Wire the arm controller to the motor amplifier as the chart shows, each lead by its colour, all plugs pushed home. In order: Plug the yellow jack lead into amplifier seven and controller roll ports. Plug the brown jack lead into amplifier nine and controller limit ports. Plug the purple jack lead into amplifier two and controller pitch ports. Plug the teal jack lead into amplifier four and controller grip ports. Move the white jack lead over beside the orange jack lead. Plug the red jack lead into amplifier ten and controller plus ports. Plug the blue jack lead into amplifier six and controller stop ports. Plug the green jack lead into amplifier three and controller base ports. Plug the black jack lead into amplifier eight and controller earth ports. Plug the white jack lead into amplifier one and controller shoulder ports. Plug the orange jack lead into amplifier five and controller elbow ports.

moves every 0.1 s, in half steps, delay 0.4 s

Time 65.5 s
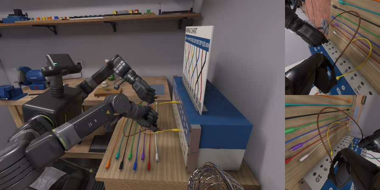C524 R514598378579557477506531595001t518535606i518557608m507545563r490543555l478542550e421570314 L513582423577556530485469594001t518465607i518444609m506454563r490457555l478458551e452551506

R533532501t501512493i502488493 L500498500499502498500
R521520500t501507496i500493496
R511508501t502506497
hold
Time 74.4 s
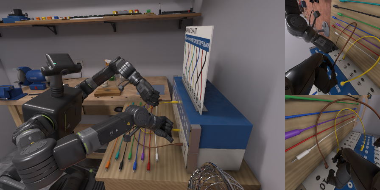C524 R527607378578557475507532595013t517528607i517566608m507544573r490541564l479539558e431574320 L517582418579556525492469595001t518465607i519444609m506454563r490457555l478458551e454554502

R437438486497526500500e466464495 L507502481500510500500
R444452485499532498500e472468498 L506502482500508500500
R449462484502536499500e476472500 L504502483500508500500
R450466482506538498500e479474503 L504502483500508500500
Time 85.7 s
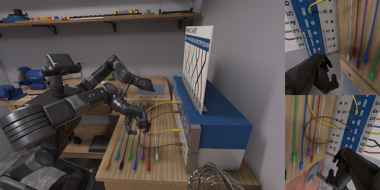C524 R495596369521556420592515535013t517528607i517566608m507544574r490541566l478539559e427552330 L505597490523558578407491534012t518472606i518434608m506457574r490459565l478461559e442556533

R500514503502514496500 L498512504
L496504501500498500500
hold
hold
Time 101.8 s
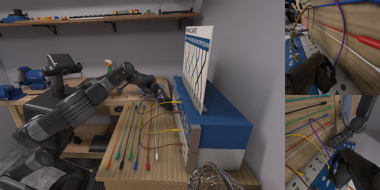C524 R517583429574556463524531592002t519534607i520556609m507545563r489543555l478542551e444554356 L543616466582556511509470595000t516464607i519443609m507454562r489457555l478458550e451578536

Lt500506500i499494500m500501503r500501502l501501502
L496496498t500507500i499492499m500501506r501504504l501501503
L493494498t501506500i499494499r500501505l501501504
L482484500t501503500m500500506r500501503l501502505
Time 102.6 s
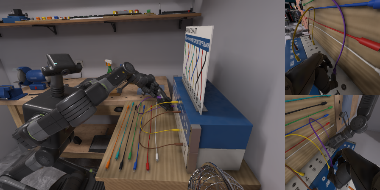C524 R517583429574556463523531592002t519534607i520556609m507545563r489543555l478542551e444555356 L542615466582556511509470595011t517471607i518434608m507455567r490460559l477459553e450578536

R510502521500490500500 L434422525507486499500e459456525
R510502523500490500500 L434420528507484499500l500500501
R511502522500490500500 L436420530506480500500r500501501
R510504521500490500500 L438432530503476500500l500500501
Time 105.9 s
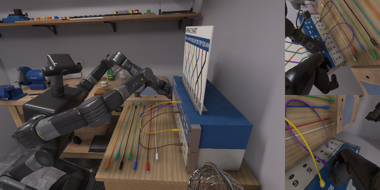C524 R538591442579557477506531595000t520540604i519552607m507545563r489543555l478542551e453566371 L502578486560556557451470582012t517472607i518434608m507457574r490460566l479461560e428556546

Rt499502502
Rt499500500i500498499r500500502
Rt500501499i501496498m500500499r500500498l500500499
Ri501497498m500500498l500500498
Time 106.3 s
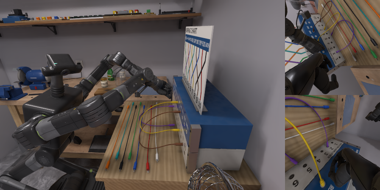C524 R538591442579557477506531595000t518540605i519552608m506543568r490541561l479540555e453566370 L502578486560556557451470582012t517472607i518434608m507457574r490460566l479461560e428556546

Rt500497500i500502499m500500499r500500499l500500499
R496496498t499492501i498510500m500500501r500500501l500500501
Rt499489500i498514500m500500502r500500502
R495494497m500500502
Rt500495500
R493494498
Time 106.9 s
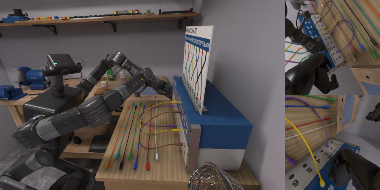C524 R538591442579557477506531595000t518538606i519553608m506544572r490540564l479539558e453566370 L502578486560556557451470582012t517472607i518434608m507457574r490460566l479461560e428556546

R492494499
R483486499
R467474499500502500500
R446462496497506500500
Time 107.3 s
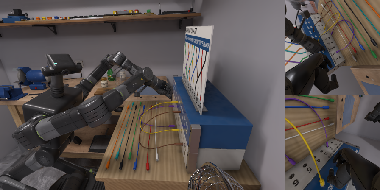C524 R537590441579557477506531595011t517529606i518566608m506544574r490540566l478539559e453566370 L502578486560556557451470582012t517472607i518434608m507457574r490460566l479461560e428556546

R424454492494512500500
R412456481493516501500e468444478
R410466464494514500500
R422484446500508500500
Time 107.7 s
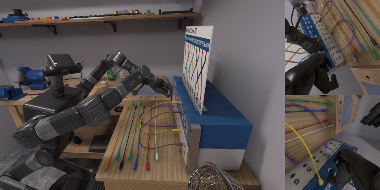C524 R533587441579556476506531595012t517528606i518566608m506544574r490540566l478539559e452564369 L502578486560556557451470582012t517472607i518434608m507457574r490460566l479461560e428556546

R447514430506498500500
R480542428511490501500
R514570443513490499500
R536586466513496499500e509560452
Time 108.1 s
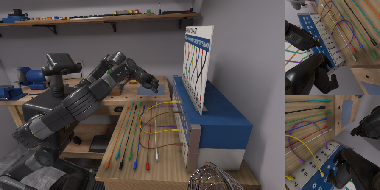C524 R517579437577555467515535592012t517528606i518566608m506544574r490540566l478539559e446554363 L501578487560556557451470582012t517472607i518434608m507457574r490460566l479461560e428556546

R550594481513500499500e517558477
R548586488510500499500
R536564490509500498500
R522540492
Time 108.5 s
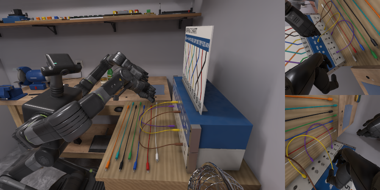C524 R514589425579556475511528595012t517528606i518566608m506544574r490540566l478539559e443560346 L502578486560556557451470582012t517472607i518434608m507457574r490460566l479461560e428556546

R509518495
hold
hold
hold
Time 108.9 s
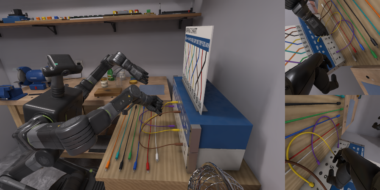C524 R523605423579558478511521597012t517528606i518566608m506544574r490540566l478539559e446571342 L502578486560556557451470582012t517472607i518434608m507457574r490460566l479461560e428556546

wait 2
R504506499504498499500
R513516499510498499500
R526532499516496500500
R534542500519496497500
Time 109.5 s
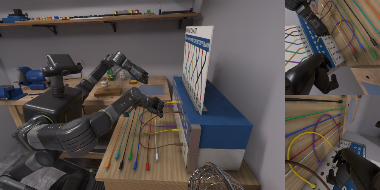C524 R524607422579557479511521597012t517528606i518566608m506544574r490540566l478539559e447572342 L502578486560556557451470582012t517472607i518434608m507457574r490460566l479461560e428556546

R540550497521496497500
R537550500521496497500
R527542498516496497500e506536500
R516534500510496496500e503526500
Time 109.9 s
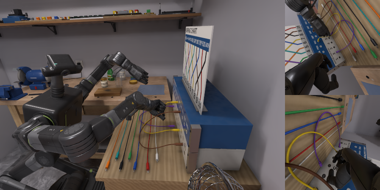C524 R528611423579559484509514599012t517528606i518566608m506544574r490540566l478539559e448576341 L502578486560556557451470582012t517472607i518434608m507457574r490460566l479461560e428556546

R504526499
R499526498
R499518498500500500500
R499512498
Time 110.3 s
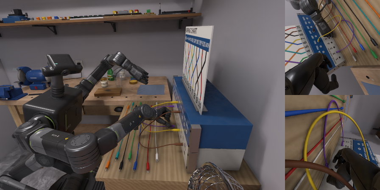C524 R535621423581559494507501600012t517528606i518566608m506544574r490540566l478539559e449586340 L502578486560556557451470582012t517472607i518434608m507457574r490460566l479461560e428556546

R497504500
hold
hold
R497502500t501503500i500497500
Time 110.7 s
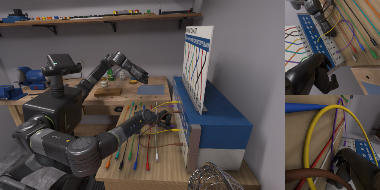C524 R536626423581559495506500600012t517528606i518566608m506544574r490540566l478539559e449589340 L502578486560556557451470582012t517472607i518434608m507457574r490460566l479461560e428556546

R497504500t501505500i501495500
hold
Ri501495500
Ri500494499
Rt500501500
Rt501502500i501494500
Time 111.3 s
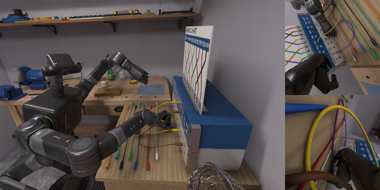C524 R535626424581558495506500600009t517530606i517565608m506543574r490540566l478539559e450590340 L502578486560556557451470582012t517472607i518434608m507457574r490460566l479461560e428556546

Rt501503500i501495500
Ri501495500
Rt501502499i501496498
Rt501509494i502489493m500500498r500500498l501500498
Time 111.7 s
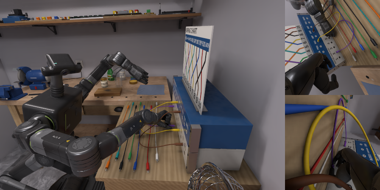C524 R535626424581558495506500600004t517533606i518560608m506543574r490540566l478539559e450590340 L502578486560556557451470582012t517472607i518434608m507457574r490460566l479461560e428556546

Rt502517489i504482487m500500497r500500497
Rt502519488i504481487m500500497l501501497
Rt503520488i505480487m500500497r500500497
Rm500500497r500500497l501500497
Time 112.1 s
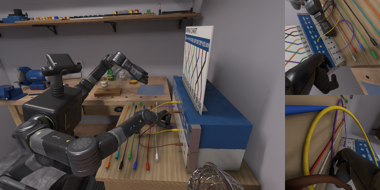C524 R535625424581558496506500600001t518535607i518558609m506543574r490540566l478539559e450590340 L502578486560556557451470582012t517472607i518434608m507457574r490460566l479461560e428556546

Rm500500497l500500498
Ri505480486m500500497r500500497l500500498
R499506496m500500497l500500498
hold
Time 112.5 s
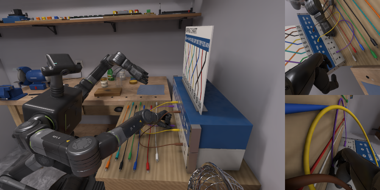C524 R535626424581558495506500600000t517535606i518558608m506544571r490540563l479540557e450590340 L502578486560556557451470582012t517472607i518434608m507457574r490460566l479461560e428556546

Rm500500497r500501497l500501498
hold
hold
R496498495t502518488i504481487m500501499r500501499l500501499
R492490497t502517489i504482488
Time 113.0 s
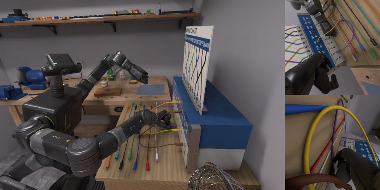C524 R535626424581558495506500600000t517535606i518558608m506544566r490540559l479540553e450590340 L502578486560556557451470582012t517472607i518434608m507457574r490460566l479461560e428556546

R486470496t502517490m500501499r500501499l500501499
R477448498497502500500t502515491i503484490r499501499
R467432499490502501500t501510494i502488493m500501499
R460424500486504502500t500506496i501492495r500501499
R456418498479504503500
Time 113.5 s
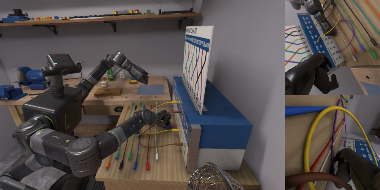C524 R535625424581559495506500600001t518535606i519557608m506544563r490542557l478541551e449590340 L502578486560556557451470582012t517472607i518434608m507457574r490460566l479461560e428556546

R453418501476506503500t501508496i502491495e489424518
R451414505477504501500t501509496e487422522
R453412509481504503500t501511495i502489494
R456410514484502503500t500508497i501492496
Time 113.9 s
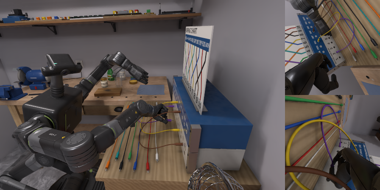C524 R530614423580559491507506600002t518535606i518557608m506545562r490542556l478542551e448582339 L502577486560556557451470582012t517472607i518434608m507457574r490460566l479461560e428556546

R462412523489502502500t501510496i502490495
R478430535491498502500t501508496i502492495
R499456548491496502500
R528486560494494502500e525490574
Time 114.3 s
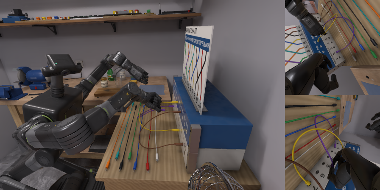C524 R521597424579557480510521597002t518535606i518557608m506546562r490543555l478542551e445567342 L502578486560556557451470582012t517472607i518434608m507457574r490460566l479461560e428556546

R546508566494494502500t500508496e530506580
R554520556t500509496i501491495e528516571
R551526538497496500500t501511495i502489494
R547524515t501512494i502488493
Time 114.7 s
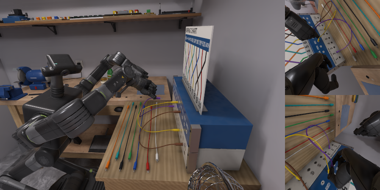C524 R516583430579557476509528596002t518535606i519557608m506546562r490543555l478542551e445559350 L501577486560556557451470582012t517472607i518434608m507457574r490460566l479461560e428556546

R543524500t501514492i501486491
R532516494t502515491i498486490
R520510496t502511494i498489493
R509502498t502507496i499491495
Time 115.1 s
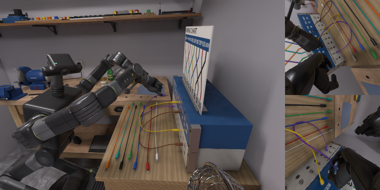C524 R526586442579557476506531595002t518535606i520557609m506546562r490543555l478542551e450561365 L502578487560556557451470582012t517472607i518434608m507457574r490460566l479461560e428556546

R502500499
Rt502508496
Ri502492496
hold
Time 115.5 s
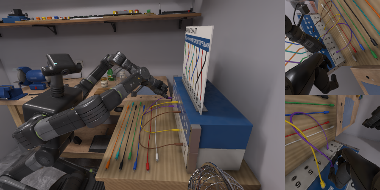C524 R533590442579557477505531595001t517535606i520557609m506546562r490543555l478542551e452565368 L502578486560556557451470582012t517472607i518434608m507457574r490460566l479461560e428556546

R502498496
R506498495501500502500
R512500495t501508497i500493496
R512498495
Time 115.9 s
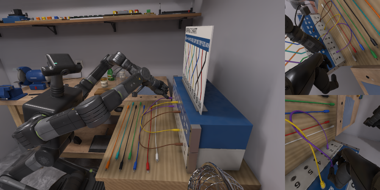C524 R534591442579557477505531595002t518534607i518556609m506546562r490543555l478542551e452565368 L502578486560556557451470582012t517472607i518434608m507457574r490460566l479461560e428556546

R510498496i501493496
R506496498t501507496
R504498499
hold
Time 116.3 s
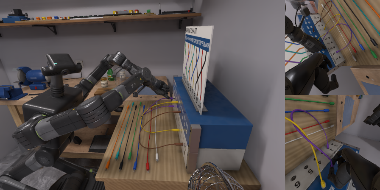C524 R535591441578558477505531595002t518534607i519556609m506546562r490543555l478542551e453566369 L502578486560556557451470582012t517472607i518434608m507457574r490460566l479461560e428556546

hold
hold
R500498494
R503498495
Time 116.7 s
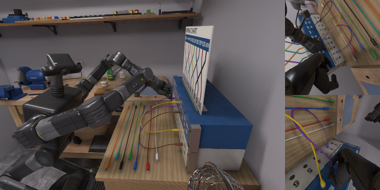C524 R537591442579558477505531595002t518534607i519556609m506546562r490543555l478542551e453567370 L502578486560556557451470582012t517472607i518434608m507457574r490460566l479461560e428556546

R503498495t501508496
Rt501509495i502492495
Rt501511495i502490494
Rt501512494i502489493
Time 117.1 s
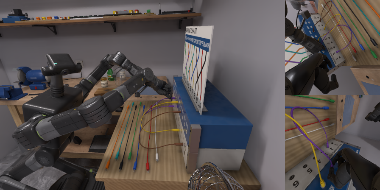C524 R538591442579558477505531595002t518534607i519556608m506546562r490543555l478542551e453567370 L502578486560556557451470582012t517472607i518434608m507457574r490460566l479461560e428556546

Rt501513494i501488493
R503500497t502519489i502482487m500499501r500500501
R509500498t503521487i500481485
R511498498i501480485
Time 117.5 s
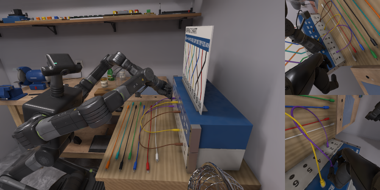C524 R538591441579558477505531595002t518535606i520556608m506546562r490543555l478542551e453567370 L502578486560556557451470582012t517472607i518434608m507457574r490460566l479461560e428556546

R509498495t503522486
hold
hold
hold
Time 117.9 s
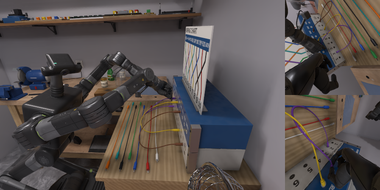C524 R539591441579558477505531595001t518535607i519557608m506545563r490543556l478542551e453567371 L501578486560556557451470582012t517472607i518434608m507457574r490460566l479461560e428556546

R509498495
R512496492
R512496492
hold
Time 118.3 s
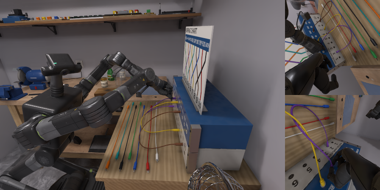C524 R539591441579558478505531595001t519535607i519556608m506545563r490543556l478542551e454568371 L501578486560556557451470582012t517472607i518434608m507457574r490460566l479461560e428556546

hold
R512500492
R513500491
R513498491
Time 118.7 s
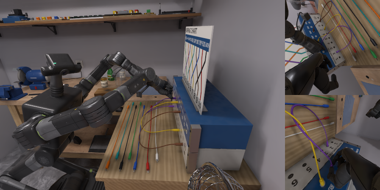C524 R540591441579558478504531595001t519535607i519556608m506545563r490543556l478542551e454568372 L501577486560556557451470582012t517472607i518434608m507457574r490460566l479461560e428556546

hold
hold
R506498492
hold
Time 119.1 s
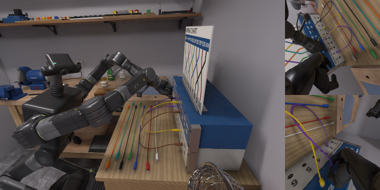C524 R540591441579558478504531595001t519535606i519556608m506545563r490543556l478542551e454568373 L501578486560556557451470582012t517472607i518434608m507457574r490460566l479461560e428556546

R509498492
R512498490
R513498491
hold
R511498491
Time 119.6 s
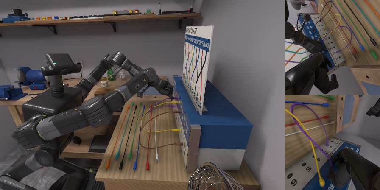C524 R541591441579558478504531595001t519535606i519557608m506545563r490543556l478542551e454568373 L501578486560556557451470582012t517472607i518434608m507457574r490460566l479461560e428556546

R503498492
R498496494
R493494498
R492494499
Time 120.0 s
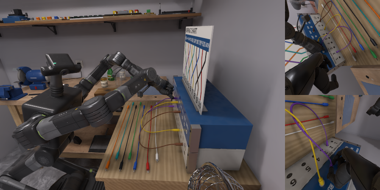C524 R541591441579558478504531595001t520535606i519556608m506545563r490543556l478542551e454569374 L501577486560556557451470582012t517472607i518434608m507457574r490460566l479461560e428556546

R492494499
Rt500518489i504483488m500501499r499501499
Rt500517489
Rt500519487i504481486
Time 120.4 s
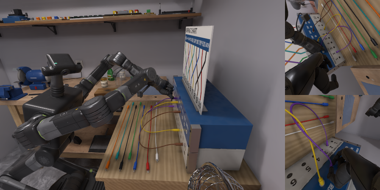C524 R541590441578558477505531595000t520535607i519557609m506545563r490543556l478542551e454568373 L502578486560556557451470582012t517472607i518434608m507457574r490460566l479461560e428556546

R494494500t501516490i504484489
R493494501t500506497i501494497
R493492501t501499500i500501500
R492492499500500500500t501498500e497492503
Rt501497500i500503500
